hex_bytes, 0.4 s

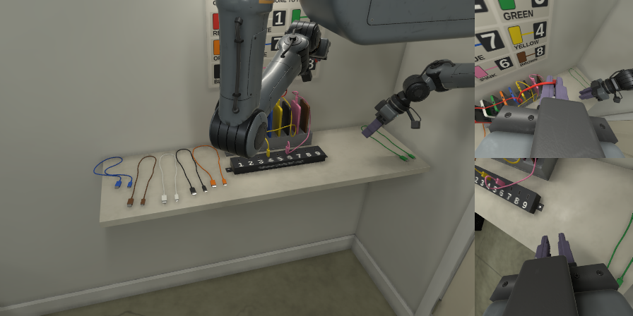R 464 620 1093, -51 85 13, 58 22 78, 20. L 246 349 1087, 37 49 79, 90 1 -43, 7. Base. Camera 1514, 1 56 83, 100 -1 0

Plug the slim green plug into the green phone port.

5F2A067A16475C3A7FC9766D7204E9A6E89A6A2FF2800800800
